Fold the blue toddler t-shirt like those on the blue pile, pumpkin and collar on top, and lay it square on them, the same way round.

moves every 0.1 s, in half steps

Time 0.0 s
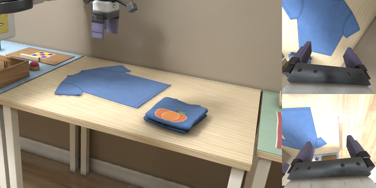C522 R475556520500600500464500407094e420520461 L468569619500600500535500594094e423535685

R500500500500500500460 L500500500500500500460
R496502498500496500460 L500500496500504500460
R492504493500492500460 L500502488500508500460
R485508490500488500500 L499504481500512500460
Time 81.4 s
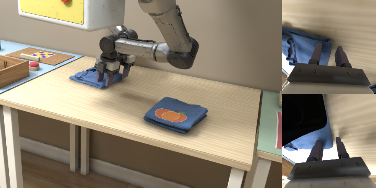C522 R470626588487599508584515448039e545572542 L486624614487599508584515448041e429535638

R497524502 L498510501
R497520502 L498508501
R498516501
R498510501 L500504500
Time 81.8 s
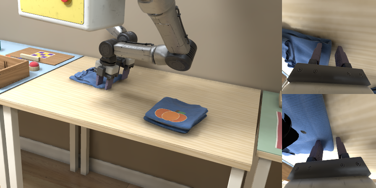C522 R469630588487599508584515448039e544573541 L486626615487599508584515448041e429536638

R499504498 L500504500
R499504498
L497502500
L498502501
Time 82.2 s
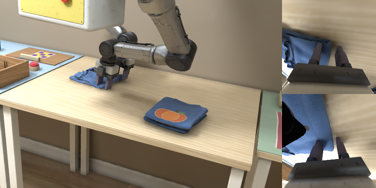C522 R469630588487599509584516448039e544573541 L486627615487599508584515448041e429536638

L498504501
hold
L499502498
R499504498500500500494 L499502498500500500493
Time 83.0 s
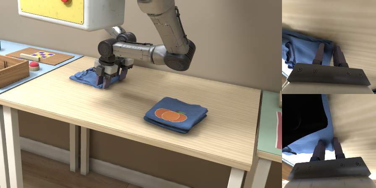C522 R468629589487599509584516448023e543574542 L484627616487599508584515448025e428536638

R497504502 L495500504
R497506500499500498490 L494500502500500500490
R496506501499500498490 L494500502
R496506501500500500494 L494502505500500500496
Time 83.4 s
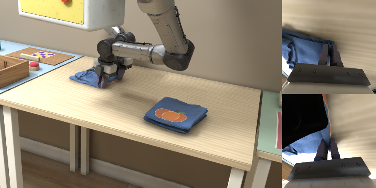C522 R467629590487599509584516448010e542574543 L484627616487599508584515448009e427536638

R494506502 L494504505
R492504503500500500495 L492504503500500500495
R494504502499500498495 L494504502
hold
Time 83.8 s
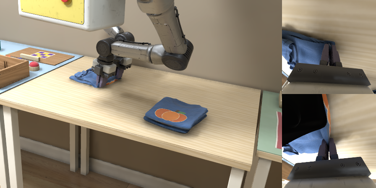C522 R466629590487599509584515448007e541574543 L483627617487599508584515448007e426536639

hold
L499504498
R497506500 L497506500
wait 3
R499504498
hold
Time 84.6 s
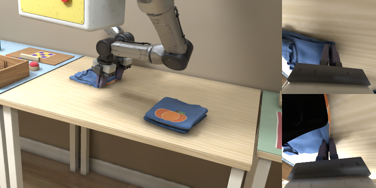C522 R466629590487599509584515448007e541574543 L483628617487599508584515448007e426536639

R499506498
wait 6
L500504497498500501507
L504504495497500500514
L505504494
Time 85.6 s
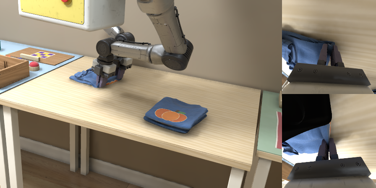C522 R466629590487599509584515448007e541574543 L483628617488599507584514448019e426537639

L505504494499502498514
L506502495
L506502495499500498508
L506502495500498500500
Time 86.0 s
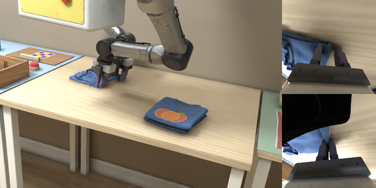C522 R466629590487599509584515448007e541574543 L485628616489599507584513448036e427537638

L506502495501500502500
L505504496506500508500
L500504497508500514500
L499502498511500517500
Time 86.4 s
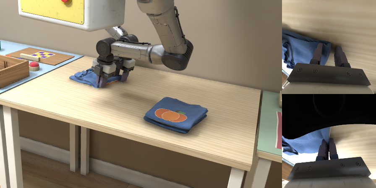C522 R466629590487599509584515448007e541574543 L485629615481598511583521449036e431538637

L498502501511500517500
L498502501507500512500
L497502500504500505495
L496504501
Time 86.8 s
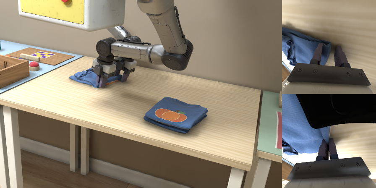C522 R466629590487599509584515448007e541574543 L485629615475596515581529450036e435538635

L494504502500500500490
L492506503
L491506505500500500484
L491504505
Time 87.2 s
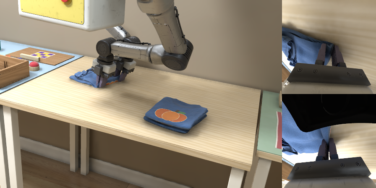C522 R466629590487599509584515448007e541574543 L484629616475596515581529450021e435538635

L494504502500500500494
L494504502
L492504503500500500493
L492502503
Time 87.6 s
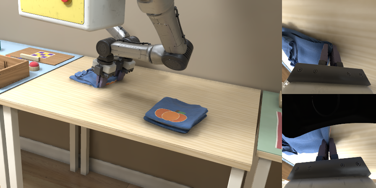C522 R466629590487599509584515448007e541574543 L484629616475596515581529450010e434538636

L492504503500500500495
L492504503500500500495
hold
hold
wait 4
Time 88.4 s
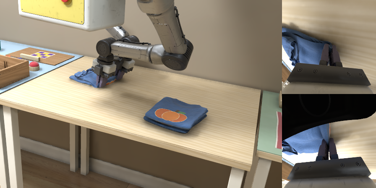C522 R466629590487599509584515448007e541574543 L483629617475596515581529450008e433537636

R499500498 L493504501499502498500
R499494498497498500500 L493500501498502497500
R497490500 L493494501498500497500
R496488501499500498500 L494490502498500494500
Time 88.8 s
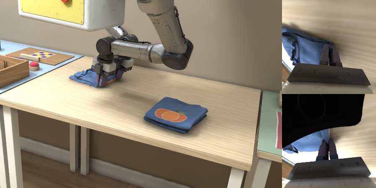C522 R466627590487599507584515448006e541573544 L482628617477596514582527449008e432537637

R498486501499500498500 L497486502498500494500
R497482502498500497500 L497482502496500495500
R500480503 L500480503496500495500
R497480502498500497500 L497480502496500495500
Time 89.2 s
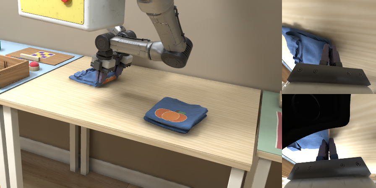C522 R465624591489599506584513448006e540572546 L481624618480597512583523448008e428534639

R496480501498500497500 L497480502497500492500
R494476502498500497500 L497478502497500492500
R495474504 L495474504495500494500
R496474505499500496500 L495472504495500494500
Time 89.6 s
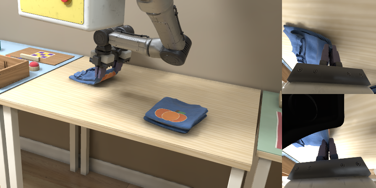C522 R464619591491599505585510448006e539571548 L480619618485598509584517448008e424531641

R495472504 L495472504495500494500
R492470503498500497500 L494472502496500495500e482478509
R494470502498500497500 L494470505496500495500e480474510
R494468505498500497500 L494468505495500494500
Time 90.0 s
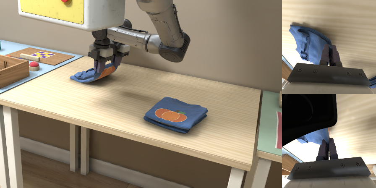C522 R463612592494600504585507448006e538568551 L479613619489599506584513447008e419527643

R494468505498500497500e494482522 L494466505495500494500
R492466506498500497500 L492464503496500495500
R492462506498500497500 L491464505496500495500
R489460506 L491462507498500494500
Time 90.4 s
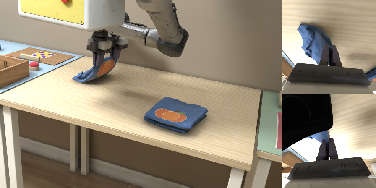C522 R461605593496600502585505447006e536565555 L478605620493600504585508447008e414522645

R488460507498500497500 L488460507498500494500
R488458507 L488458507498500497500
R486456508498500497500 L486456508498500497500
R486456508 L485454509496500495500
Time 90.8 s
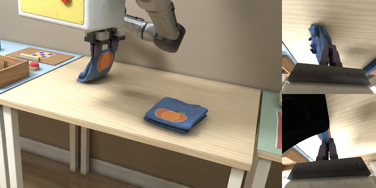C522 R459596594498600501585502448006e534562559 L475596622497600503585504447008e407517646

R485454509500500497500e487462533 L485454509496500495500
R485454509500500497500e495446539 L485454509498500497500
R487454510498500497500e496440541 L489456509498500497500
R489458509e497444535 L489458509
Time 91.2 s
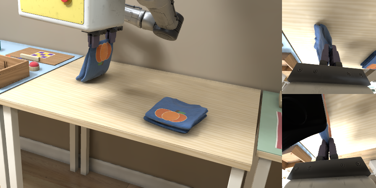C522 R456586596500600500585500447006e532552567 L472586623499600501585501447008e400511646

R489460506e495454526 L491458507499500498500
R494462505e499456521 L494460505499500498500
R500462503500498500500e505454519 L497464502499498498500
R503464500500496500500e507460515 L500468503499496498500
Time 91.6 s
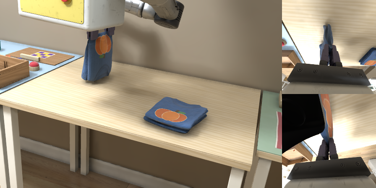C522 R455578597500600500586500448006e532542572 L470578624500600500585500448008e396507646

R509468498499490498500 L502468503500490500500
R512468496499486498500 L500468503500486500500
R518472494500484500500 L500470503500484500500
R518474494500480500500e525466503 L500474503500482500500
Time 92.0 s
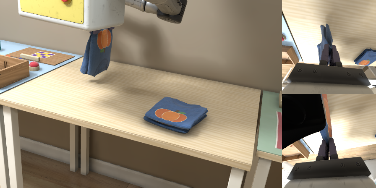C522 R457572596500600500590500457006e534537573 L470572625500600500590500457008e395503646

R521480494500480500500e526456505 L500480503500480500500
R519484495500480500500e522462503 L498486504500480500500
R519490495500480500500e520480497 L498490504500480500500
R518494494500480500500e519488495 L498494501500480500500
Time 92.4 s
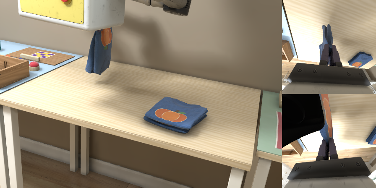C522 R461569595500600500596500471006e539530573 L470569626500600500595500470008e394502646

R519494495500480500500 L500494500500480500500
R520494497499480498500 L500494500500480500500
R520496497499480498500 L498494501500480500500e497494500
R520496497500480500500 L498496501500480500500
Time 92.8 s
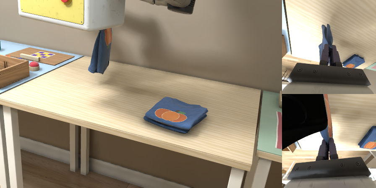C522 R466568594501600500599499485006e543528572 L470568626500600500599500484007e393501646

R522496496500480500500 L500498500500480500500
R522496496500480500500 L500498500500478500500
R520498497500480500500 L499498498500480500500
R519498498500480500500 L497498500500480500500
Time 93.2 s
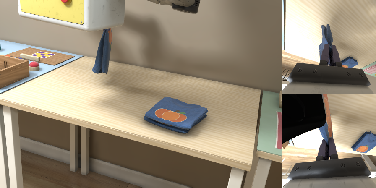C522 R470567594500600500600500499006e547527570 L470567626500600500600500498007e393501646

R519498498500482500500 L499498498500482500500
R517498499500482500500 L499498498500482500500
R517500499500484500500 L499498498500482500500
R517500499500484500500 L499498498500484500500
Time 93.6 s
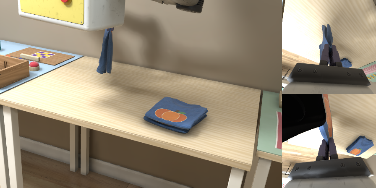C522 R474567594500600500599500512006e551526569 L469567625500600500599500512007e393501646

R514500499500484500500 L500500497500486500500e503494500
R514500499500486500500 L500500497500486500500
R513500500500488500500 L499500498500488500500
R511500501500490500500 L498500497500490500500
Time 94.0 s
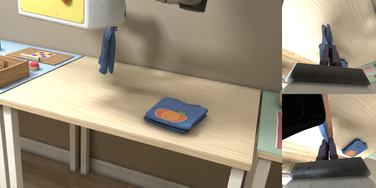C522 R477567594500600500598500521006e553525567 L469567625500600500598500521007e393501646

L499500498500492500500
hold
R500500500500498500500
hold
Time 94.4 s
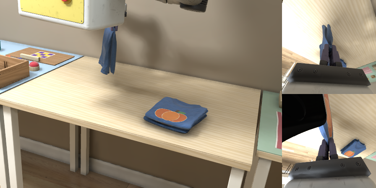C522 R477567594500600500597500524006e554525567 L469567625500600500597500523007e393501646

hold
hold
hold
hold
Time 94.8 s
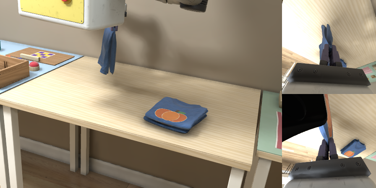C522 R477567594500600500597500523006e554525567 L469567625500600500597500523007e393501646

hold
hold
hold
hold
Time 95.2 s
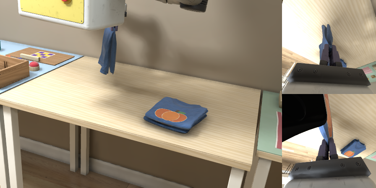C522 R477567594500600500597500523006e554525567 L469567625500600500597500523007e393501646

hold
hold
hold
hold
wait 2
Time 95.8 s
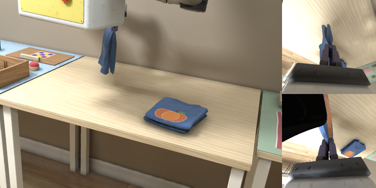C522 R477567594500600500597500523006e554525567 L469567625500600500597500523007e393501646

B498508501
B495523501
B493538500
B492544500
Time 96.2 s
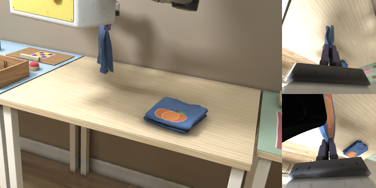C522 R467567598500600500597500524006e546525570 L459567629500600500597500523007e385501649

B492540500
B495526500
B498510499
B500500493
